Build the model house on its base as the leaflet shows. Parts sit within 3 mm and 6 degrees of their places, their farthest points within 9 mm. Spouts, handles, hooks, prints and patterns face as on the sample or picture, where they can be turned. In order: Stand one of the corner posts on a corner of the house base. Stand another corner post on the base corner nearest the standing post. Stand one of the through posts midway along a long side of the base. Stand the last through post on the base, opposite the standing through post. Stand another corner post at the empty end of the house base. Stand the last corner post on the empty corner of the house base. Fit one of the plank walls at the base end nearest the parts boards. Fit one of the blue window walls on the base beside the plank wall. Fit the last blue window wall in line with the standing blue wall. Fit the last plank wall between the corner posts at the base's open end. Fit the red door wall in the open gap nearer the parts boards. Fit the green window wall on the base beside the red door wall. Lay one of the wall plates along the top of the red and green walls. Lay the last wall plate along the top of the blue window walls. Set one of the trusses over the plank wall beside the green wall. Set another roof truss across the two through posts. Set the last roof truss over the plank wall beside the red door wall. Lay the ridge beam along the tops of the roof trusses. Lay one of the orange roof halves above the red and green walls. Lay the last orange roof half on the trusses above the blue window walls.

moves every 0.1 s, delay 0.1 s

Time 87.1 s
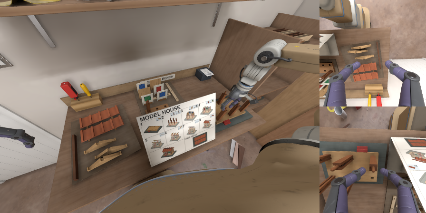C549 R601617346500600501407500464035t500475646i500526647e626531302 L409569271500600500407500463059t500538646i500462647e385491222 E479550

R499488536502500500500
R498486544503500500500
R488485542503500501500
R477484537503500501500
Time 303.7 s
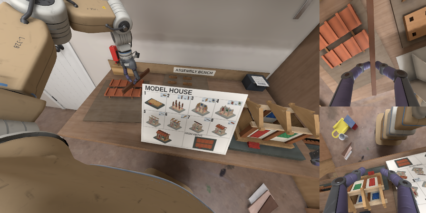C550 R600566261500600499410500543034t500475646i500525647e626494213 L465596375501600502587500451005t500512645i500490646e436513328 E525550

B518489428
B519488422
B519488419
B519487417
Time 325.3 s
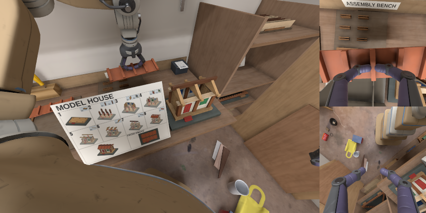C550 R600566261499600499410500543034t500475646i500525647e626494213 L470575374487595527590500543006t500512630i500490631e439498321 E525550

B523474435
B520478445
B516482457
B511488470
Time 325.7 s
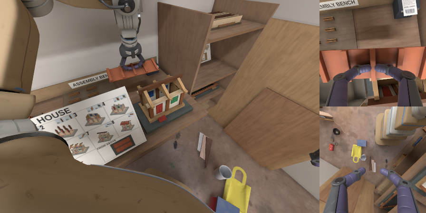C550 R600566260499600500410499543034t500475646i500525647e625494213 L470575374487595527590500543006t500512630i500490631e438498321 E525550

B505494484
hold
hold
hold
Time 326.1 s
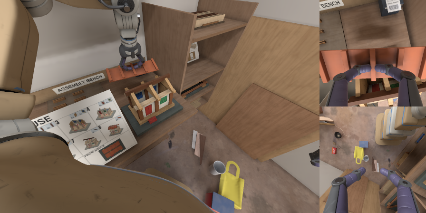C549 R600566260499600500410500543034t500475646i500525647e625494213 L469575374487595527590500543006t500512630i500490631e437498321 E525550

hold
hold
hold
hold
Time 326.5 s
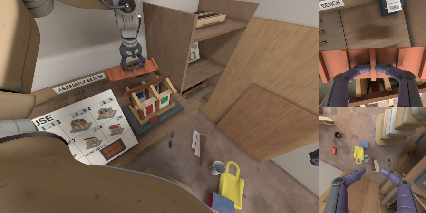C549 R600566261499600499410500543034t500475646i500525647e625494213 L470575374487595527590500543006t500512630i500490631e439498321 E525550

hold
hold
hold
L509495494502499501500
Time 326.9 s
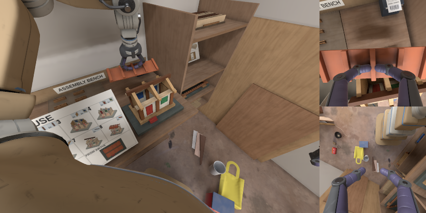C549 R600566261499600499410500543034t500475646i500525647e626494213 L470575374487595528590500543006t500512630i500490631e439498321 E525550

L520490489503497502500e522492494
L530486482505496503500e533486488
L536485475506495503500e540482482
L537489468507495504500e543483479
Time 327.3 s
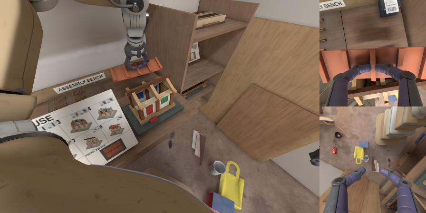C550 R600566261500600499410500543034t500475646i500525647e626494213 L477572371484594531589500546006t500512630i500490631e446494318 E525550

L535496463507494504500e543488479
L530508462506494504500e542496480
L525518464506494504500e542503482
L519526471505495503500e537511490
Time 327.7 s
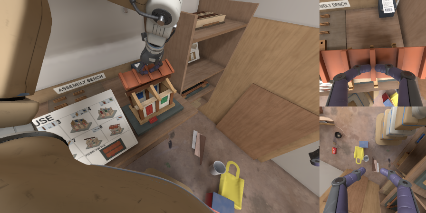C549 R600566261499600499410500543034t500475646i500525647e625494213 L492571357475589539585501553006t500512630i500490631e463489310 E525550

L513529478503497502500
L506526487
L501519495500499500500
L499511499500500500500
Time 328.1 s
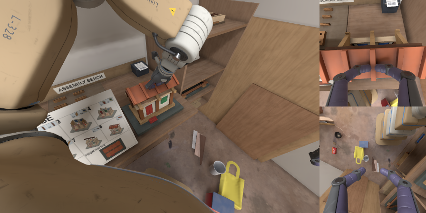C549 R600566261499600499410500543034t500475646i500525647e625494213 L499582347470585542582501557006t500512630i500490631e475494307 E525550

hold
hold
hold
hold
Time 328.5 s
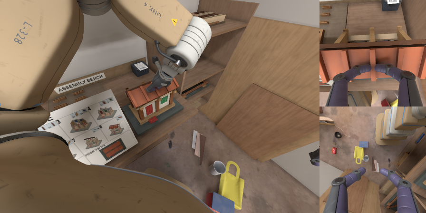C549 R600566261499600499410500543034t500475646i500525647e625494213 L499585347469585542582501557006t500512630i500490631e476496308 E525550

hold
L498498500
hold
L498499500
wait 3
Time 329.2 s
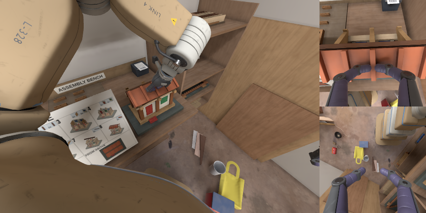C549 R600566261499600499410500543034t500475646i500525647e625494213 L499585348469585542582501557006t500512630i500490631e476496308 E525550

L498501500501500498500
L497504500
L497505499500500498500
L498505499
L498505499
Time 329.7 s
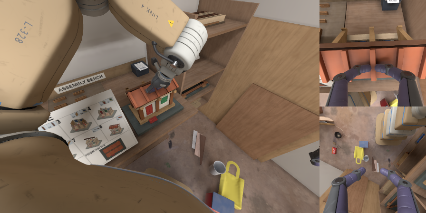C549 R600566261499600499410500543034t500475646i500525647e625494213 L498587348471586543582499557006t500512630i500490631e475496310 E525550

L498505500
hold
L499500499
hold
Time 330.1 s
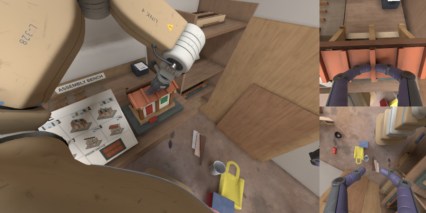C549 R600566261499600500410500543034t500475646i500525647e625494213 L498589348472586543582499557006t500512630i500490631e475497311 E525550

hold
Lt500488492i500519487
L498499500500501500500t500496497i500507496
Lt500501500i500499500
L498497500t500503500i500497500
L498489499t500506500i500494500
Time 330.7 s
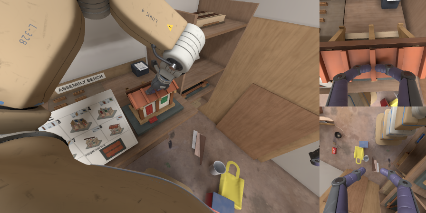C549 R600566261499600499410500543034t500475646i500525647e625494214 L498589348472586543582499557006t500513630i500490630e475497311 E525550

L497479500t500509500i500490500
L491472502t500506500i500493500
L482471506499500499500t500502500
L468477513498501499500
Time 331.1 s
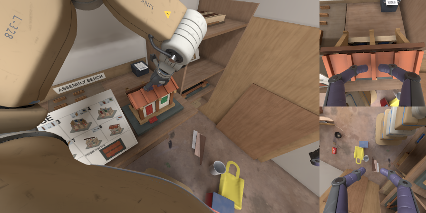C549 R600566261499600499410500543034t500475646i500525647e625494213 L497582348472586543582499557023t500521630i500481631e472493309 E525550

L456486519498502499500
L450497521498502498500e454494511
L448503521497502498500
L448508519497502499500
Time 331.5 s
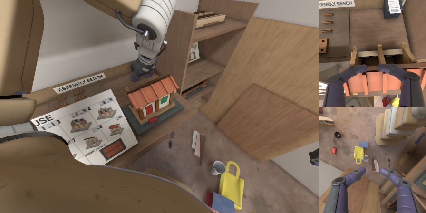C549 R600566261499600499410500543034t500475646i500525647e625494213 L481576356475588541584498555023t500520630i500480631e454488312 E525550

L449512517498502499500
L450515516498502499500e451519513
L449516515498502499500e448526512
L449518515498502499500e450528508
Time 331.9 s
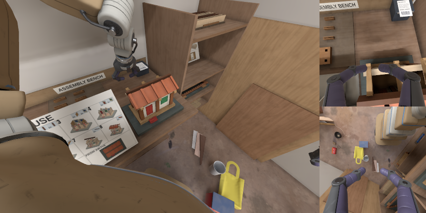C549 R600566261499600499410500543034t500475646i500525647e626494213 L460581364478590538585499552023t500520630i500480631e433492317 E525550

L450518514498502499500e453529503
L450519513498502499500e454532500
L451519512498502499500e457534497
L452519512498502499500e463535496
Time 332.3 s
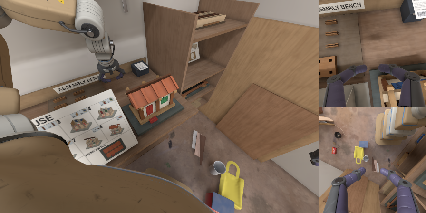C549 R600566261499600499410500543034t500475646i500525647e626494213 L439589370481592535587499549023t500520630i500480631e412504318 E525550

L456518511499502499500e470531494
L465514508499502500500e478525494
L476509505e487517496
L488504502
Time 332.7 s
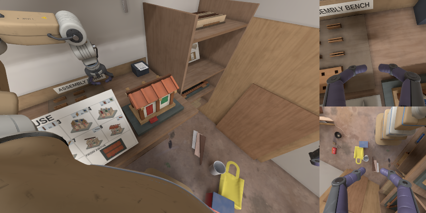C549 R600566261499600499410500543034t500475646i500525647e626494213 L421598375484593533588499547023t500520630i500480631e398518315 E525550

L497500500
hold
hold
hold
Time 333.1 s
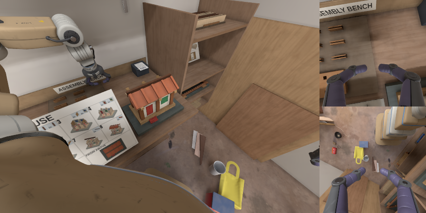C549 R600566261500600499410500543034t500475646i500525647e626494213 L417599376483593533588499547023t500520630i500480631e396520314 E525550

hold
L501498498
L503498497
hold
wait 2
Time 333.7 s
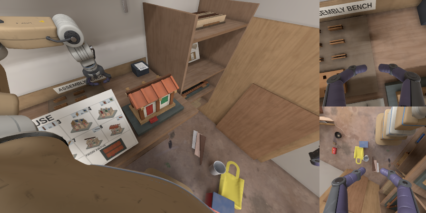C549 R600566261500600499410500543034t500475646i500525647e626494213 L418599375483593533588499547023t500520630i500480631e396520314 E525550

B499501501
B495505507
L500498499500500499500 B486511517
L498498498 B477519528
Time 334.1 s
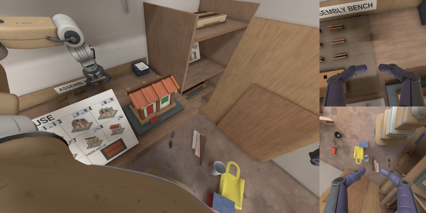C550 R600566261499600499410500543034t500475646i500525647e625494213 L418599375483593533588500547023t500520630i500480631e395520314 E525550

B468526539
B462531547
B458534552
B456535553
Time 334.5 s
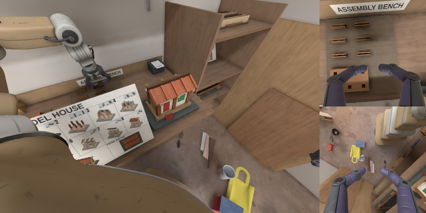C550 R600566260499600499410500543034t500475646i500525647e625494212 L418599375484593533588499547023t500520630i500480631e395520313 E525550

B457534553
B460532549
B465529543
B472523534
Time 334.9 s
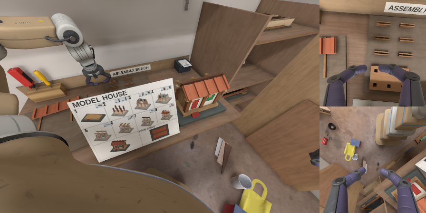C549 R601566261500600499410500543034t500475646i500525647e626494213 L418599375484593533588498547023t500520630i500480631e396520314 E525550

B481515523
B491507511
hold
hold
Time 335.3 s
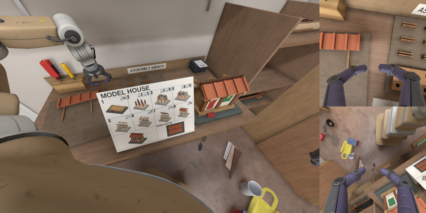C549 R602566261500600499410500543034t500475646i500525647e628494214 L419599376485593533589498547023t500520630i500480631e398520315 E525550

hold
hold
hold
hold
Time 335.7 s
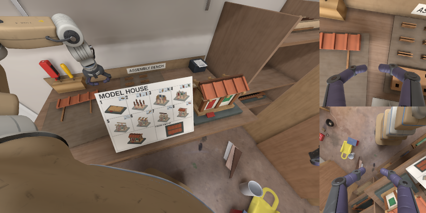C549 R600566261500600499410500543034t500475646i500525647e626494213 L418599375484593533588499547023t500520630i500480631e396520314 E525550

hold
L491504500
L479511502499501500500
L466518504498502499500e486521493
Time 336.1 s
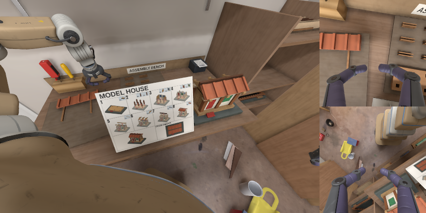C549 R600566261499600499410500543034t500475646i500525647e626494213 L417600376484593533589499547023t500520630i500480631e395521314 E525550

L459522505497503499500e485526492
L454522505497502499500e488523493
L452521504498502499500e490519493
L452518502498503499500
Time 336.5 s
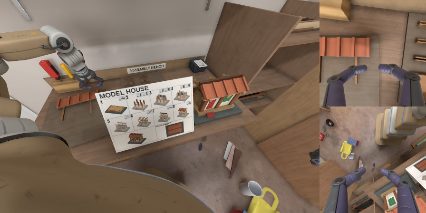C549 R600566261500600499410500543034t500475646i500525647e626494213 L401609378487595529590499544023t500520630i500480631e390530311 E525550

L451515499498503500500
L452514498498502500500
L452515496498502500500
L460513496499502500500
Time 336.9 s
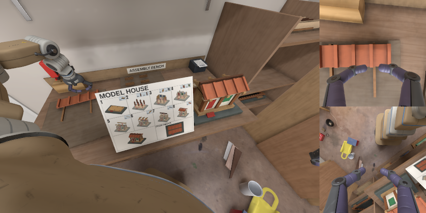C549 R601566261500600499410500543034t500475646i500525647e626494213 L380617378489596525591500541023t500520630i500480631e388534309 E525550

L468511496
L481511497500501500500
L493511498
L499507498
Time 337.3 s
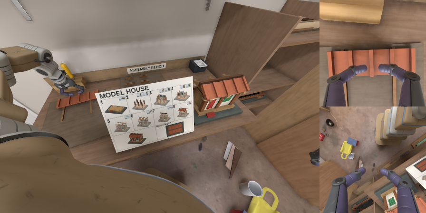C549 R601566261500600499410500543034t500475646i500525647e626494213 L366624377491597524592500538023t500520630i500480631e390537311 E525550

hold
hold
hold
L500505499
